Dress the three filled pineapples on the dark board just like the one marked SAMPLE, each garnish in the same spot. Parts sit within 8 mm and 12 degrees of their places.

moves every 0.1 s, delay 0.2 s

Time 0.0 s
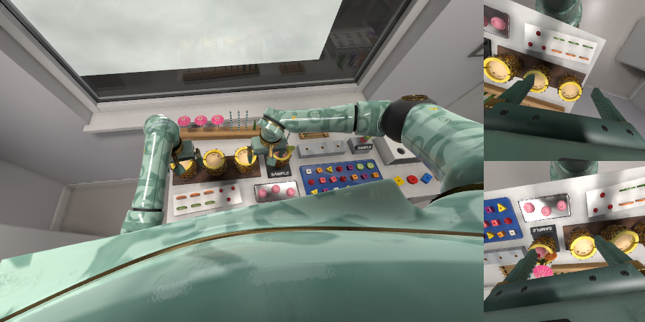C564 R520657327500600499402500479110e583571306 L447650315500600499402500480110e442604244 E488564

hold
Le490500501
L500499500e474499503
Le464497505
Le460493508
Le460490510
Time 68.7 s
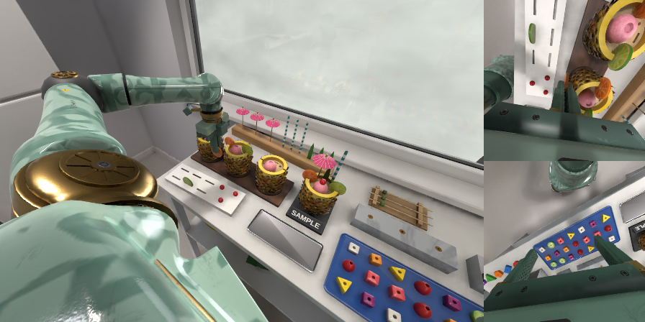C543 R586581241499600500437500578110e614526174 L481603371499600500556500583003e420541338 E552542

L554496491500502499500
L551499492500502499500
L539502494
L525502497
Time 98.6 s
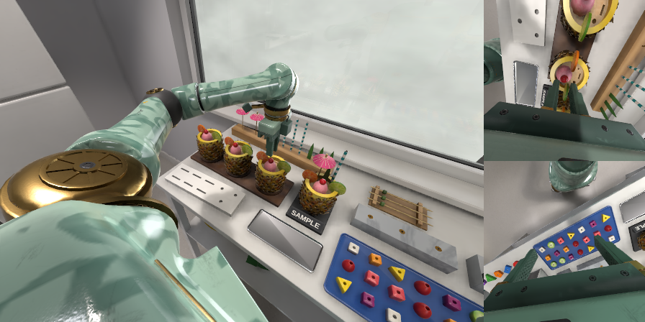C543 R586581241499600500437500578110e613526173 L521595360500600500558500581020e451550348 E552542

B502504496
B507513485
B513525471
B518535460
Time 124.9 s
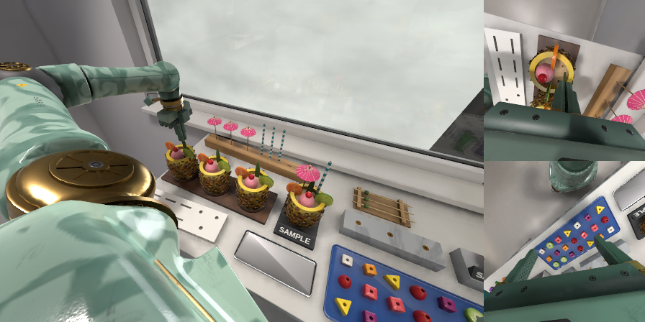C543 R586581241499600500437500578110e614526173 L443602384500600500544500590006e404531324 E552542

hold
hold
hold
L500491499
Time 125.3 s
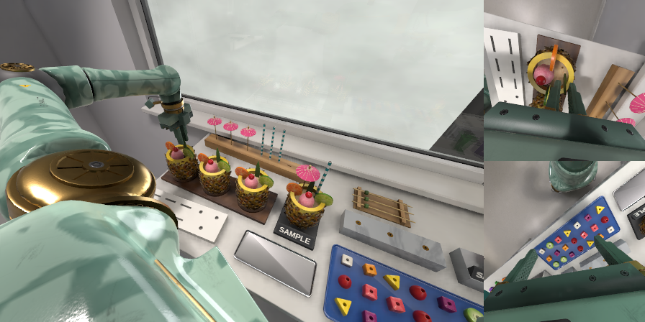C543 R586581241499600500437500578110e614526173 L443603384500600500544500590015e405531325 E552542

L499480499
L499465499
L500456500500499500507
L503469505500493499500e501501501
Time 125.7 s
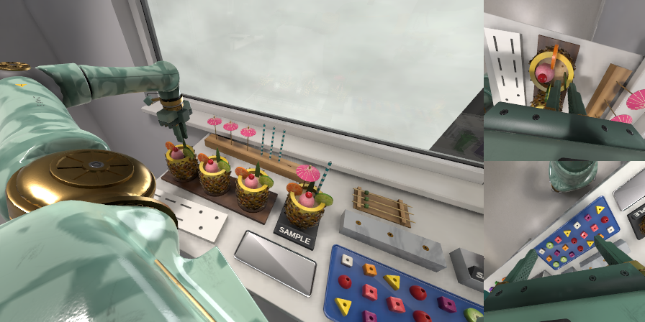C543 R586581241499600500437500578110e614526173 L443597384500600500544500590015e404530323 E552542

L507488511501486498500
L509499516501482498500
L509503516500481498500
L509504515501481497500
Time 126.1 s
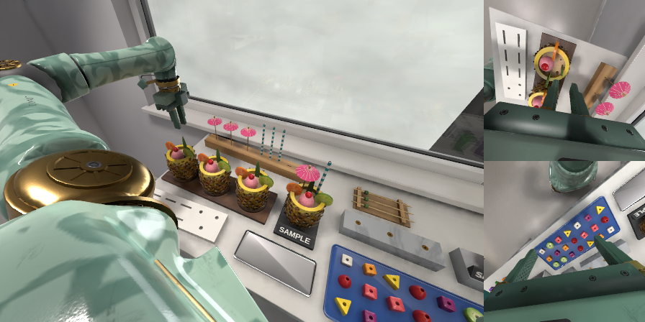C543 R586581241499600500437500578110e614526173 L445586387502600501531498595022e406531326 E552542

L509503515501481497500
L509503516501481497500
L509503516501481498500
L509503516501481498500
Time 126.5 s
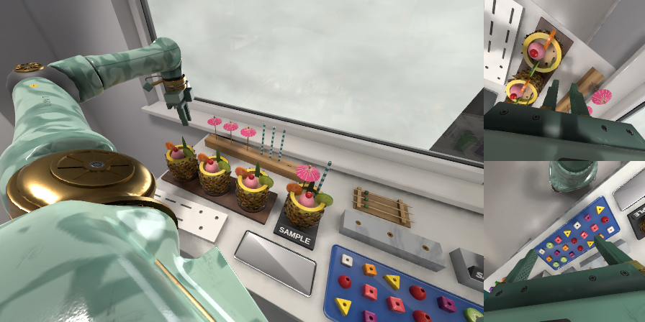C543 R586581241499600500437500578110e614526173 L449588394505600503502497600022e410534330 E552542

L508503516501481498500
L508503515502482497500
L508503515502482497500
L508503516501481498500
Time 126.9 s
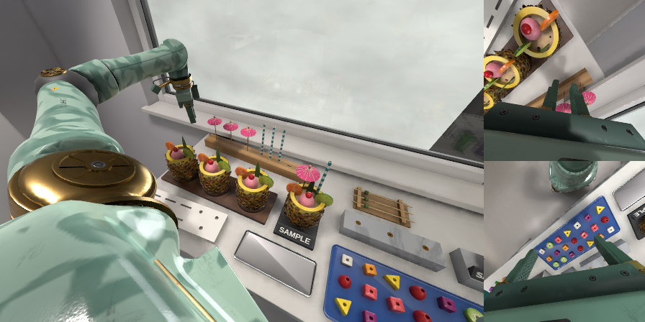C543 R586581241499600500437500578110e614526173 L452589400506600506477496597022e414536334 E552542

L509503516501481498500
L509503516501481497500
L508503516501481497500
L508503516502481498500
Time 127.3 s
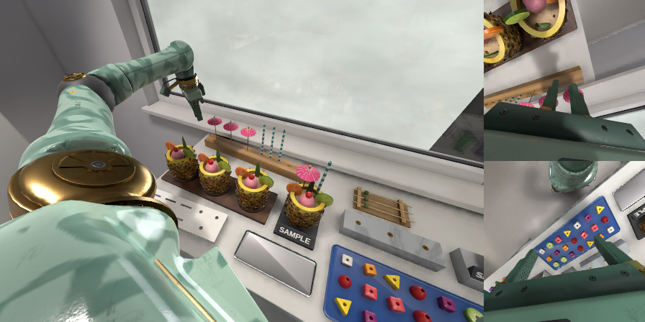C543 R586581241499600500437500578110e613526173 L456591408508599510447495585022e421540338 E552542

L509503516502481498500
L509503515501481498500
L508503515501482497500
L508503516501482497500
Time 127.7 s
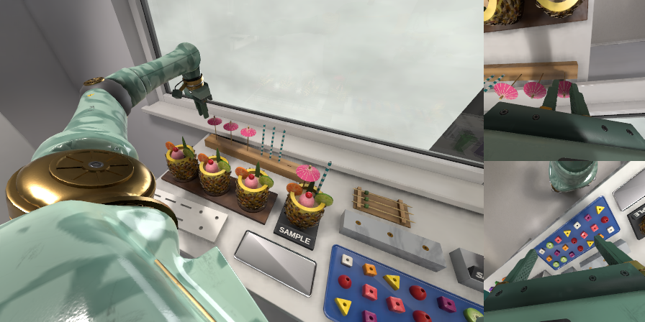C543 R586581241499600500437500578110e614526173 L460593415508599514427496568022e426543341 E552542

L508503516501481498500
L508503515501481498500
L508503514502483498500
L506502511502487499500
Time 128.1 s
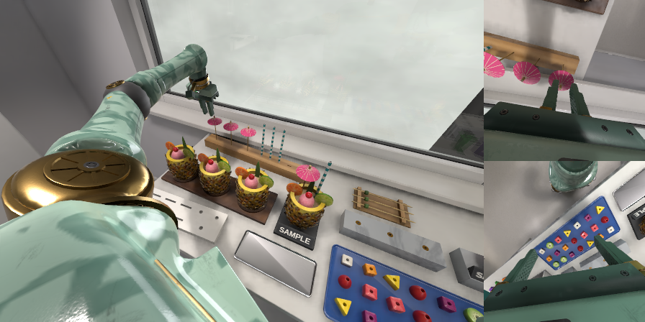C543 R586581241499600500437500578110e614526173 L464595422506598517409499541022e437546345 E552542

L503501507501492499500
L501500503500496499500
hold
hold
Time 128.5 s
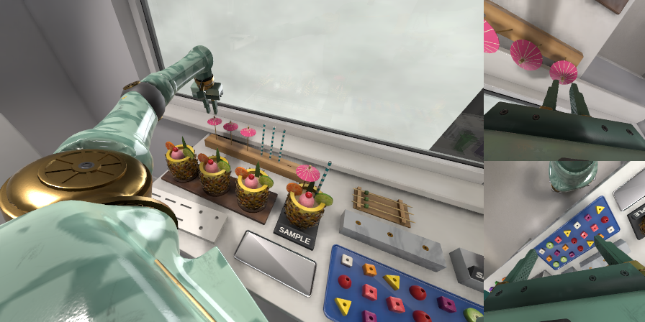C543 R586581241499600500437500578110e613526173 L466596427505598520403500525022e442546347 E552542

L501506499
L502512498e497501499
L502515498
L501514499
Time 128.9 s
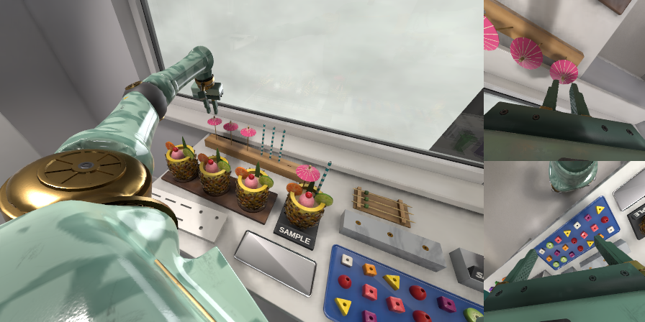C543 R586581241499600500437500578110e614526173 L467598427505598520403500525022e442546347 E552542

L501509499
hold
hold
L499499500500500500478
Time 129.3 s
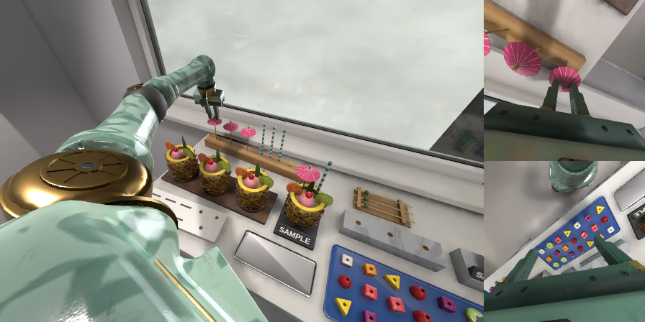C543 R586581241499600500437500578110e614526173 L467603426505598520403500525022e442548346 E552542

hold
hold
hold
hold
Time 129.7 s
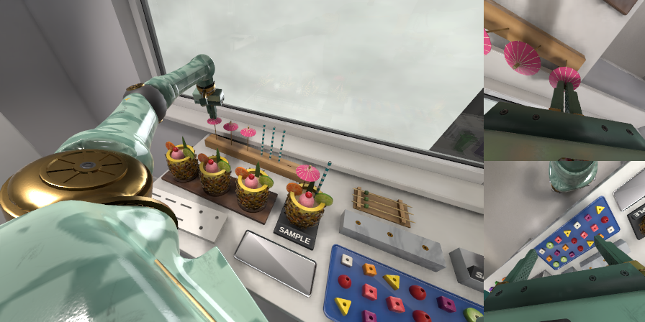C543 R586581241499600500437500578110e614526174 L467602426505598520403500525005e442548347 E552542

hold
L500492500
L500482500
L500466499
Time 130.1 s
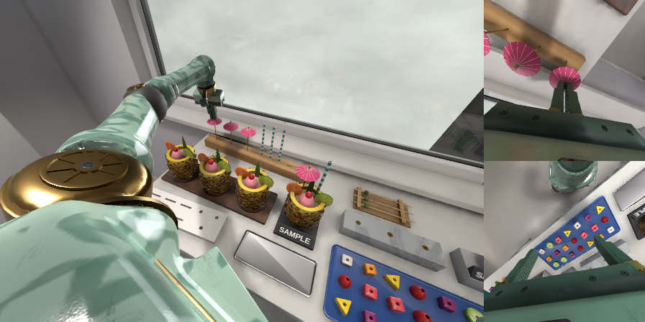C543 R586581241499600500437500578110e614526173 L467602426505598520403500525005e442547346 E552542

L498455495
L487460482
L475471467
L468478459
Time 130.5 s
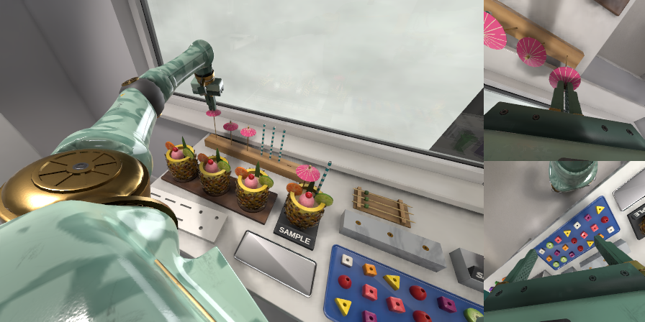C543 R586581241499600500437500578110e613526173 L466587425505598520403500525005e436542345 E552542

L468481456
L469482455
L469482456
L469483457e462485463
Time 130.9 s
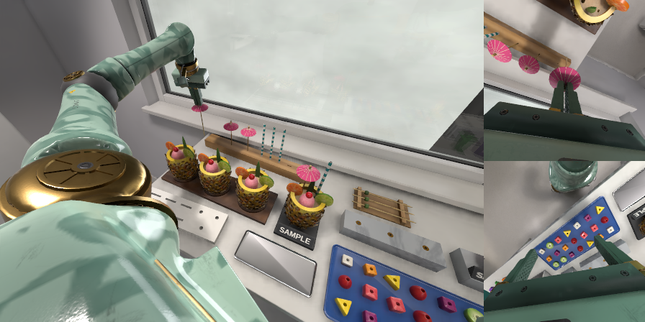C543 R586581241499600500437500578110e614526173 L453577408505598521403499525005e413535332 E552542

L471486460
L478492469499500500500
L486497480
L493500490
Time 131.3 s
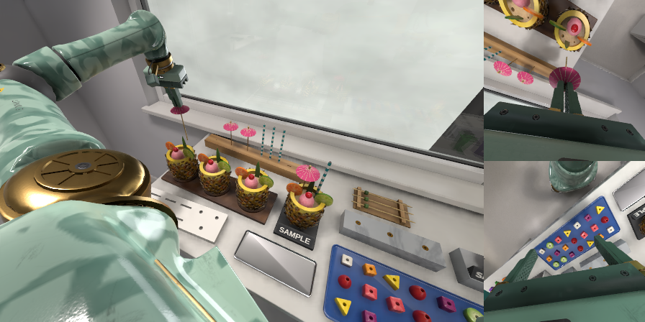C543 R586581241499600500437500578110e614526174 L441570390505598521403500525005e399529318 E552542

hold
hold
hold
L499503498
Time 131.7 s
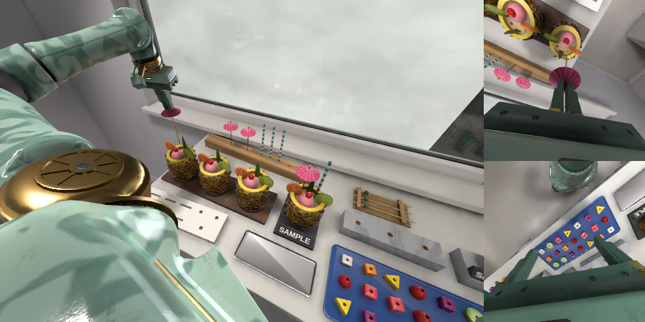C543 R586581241499600500437500578110e614526173 L438570386505598520403500525005e397528315 E552542

L499507495
L498512495
L499516496
L499515498
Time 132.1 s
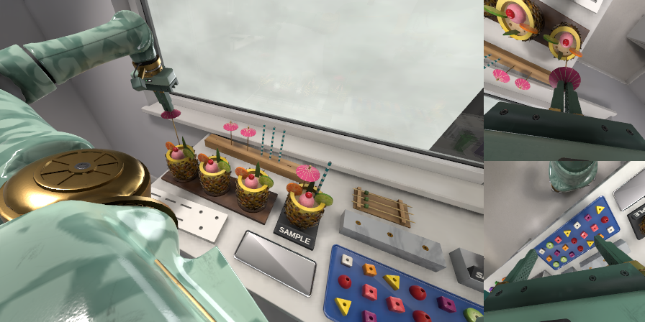C543 R586581241499600500437500578110e614526173 L438572385505598520403500525005e396528314 E552542

L500511499
L500506500
hold
hold
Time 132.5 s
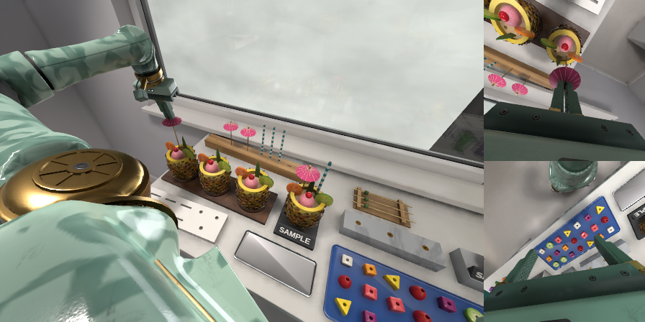C543 R586581241499600500437500578110e614526173 L438578384505598520403500525005e395529313 E552542

hold
L500504499
L500509499e500505501
L500515500
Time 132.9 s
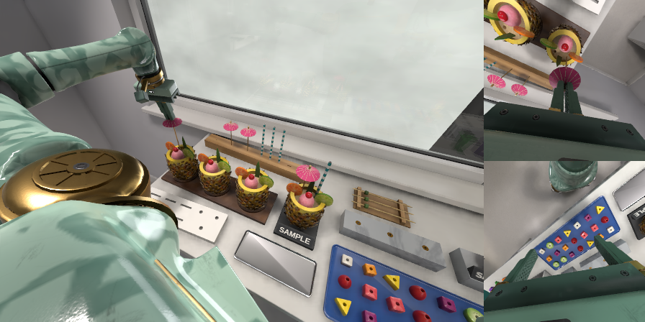C543 R586581241499600500437500578110e614526173 L438579384505598520403500525005e395529313 E552542

L500520500
L500518500
L500512500500500500514
hold
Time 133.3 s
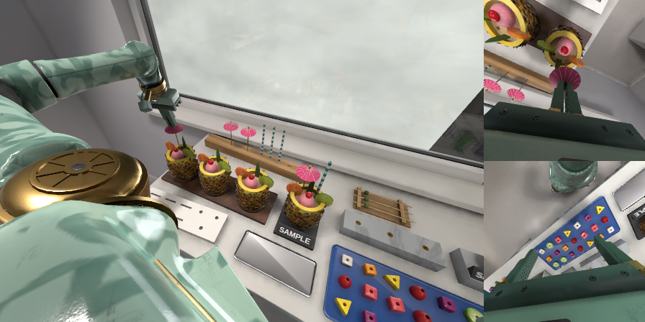C543 R586581241499600500437500578110e614526173 L438587384505598520403500525005e395531313 E552542

hold
hold
L500500499
hold
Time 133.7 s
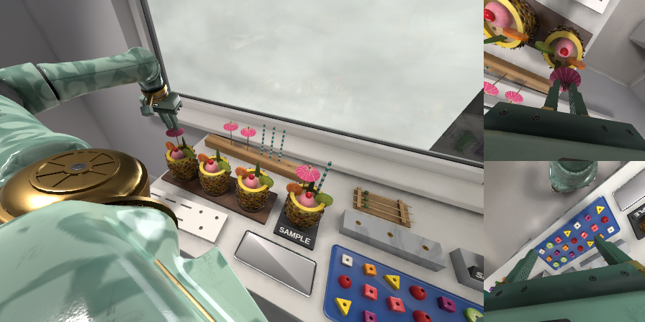C543 R586581241499600500437500578110e614526173 L438588384505598520403500525019e395531313 E552542

hold
hold
L499491500
L501483501500500500503
L512480507
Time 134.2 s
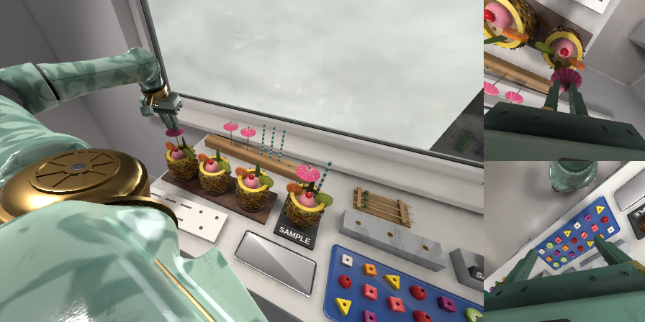C543 R586581241499600500437500578110e614526173 L438587384505598520403500525019e395531313 E552542

L525482516
L536496523e524510532
L542510527
L544515529
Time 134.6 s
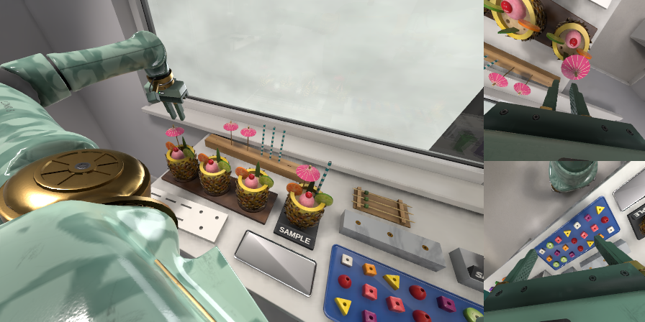C543 R586581241499600500437500578110e614526174 L447581391505598520403500525022e402532322 E552542

L544516529
L545517528
L545517528
L543516528
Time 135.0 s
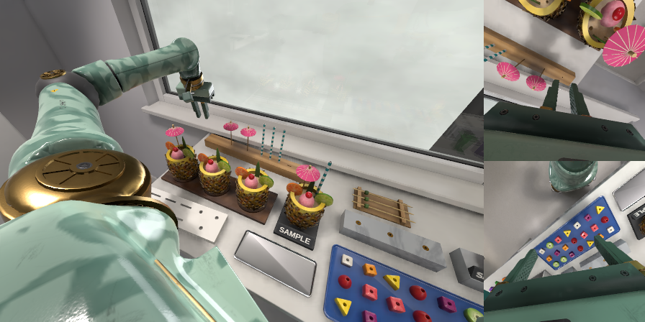C543 R586581241499600500437500578110e614526173 L466588403505598519403500525022e418538336 E552542

L540515526
L531510520e536505513
L520506513e524503507
L508502506e511502503
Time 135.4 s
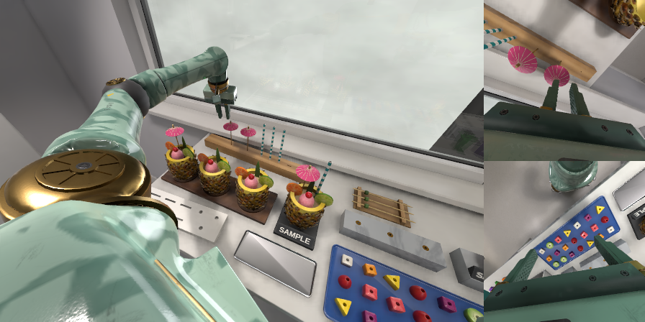C543 R586581241499600500437500578110e613526173 L483595414505598519403500525022e437544345 E552542

hold
hold
hold
L500506501
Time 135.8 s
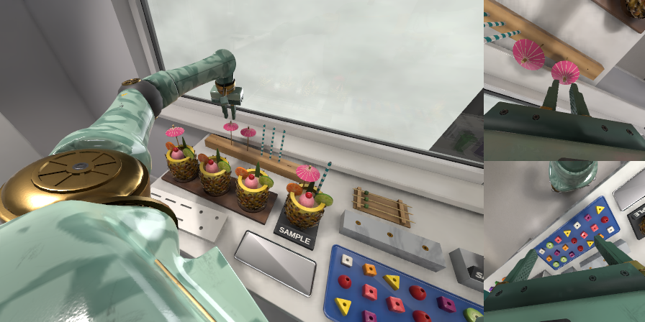C543 R586581241499600500437500578110e614526173 L485596416505598520403500525022e440545346 E552542

L500513501
L499516500
L500514499
L500508499
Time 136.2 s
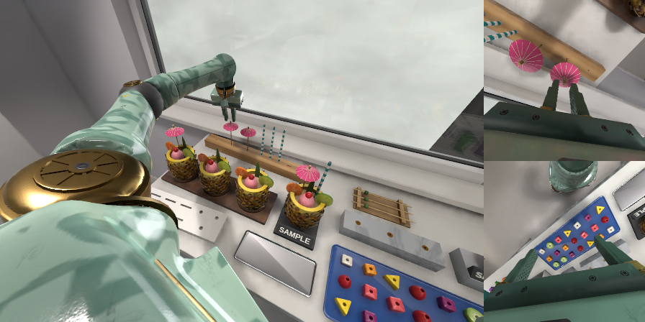C543 R586581241499600500437500578110e614526173 L485601416505598520403500525022e440546346 E552542

hold
hold
L500500500500500500478
hold
hold
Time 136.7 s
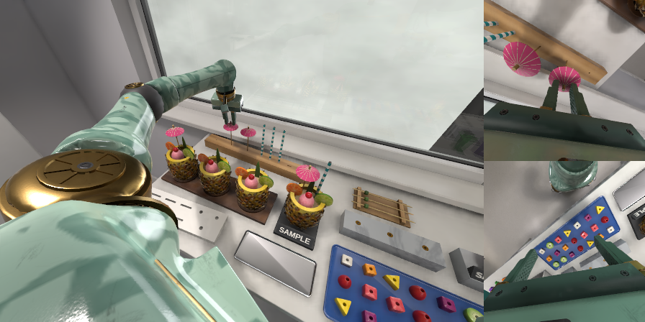C543 R586581241499600500437500578110e614526173 L485603416505598520403500525022e441547346 E552542

hold
hold
hold
L499493499
L499482499
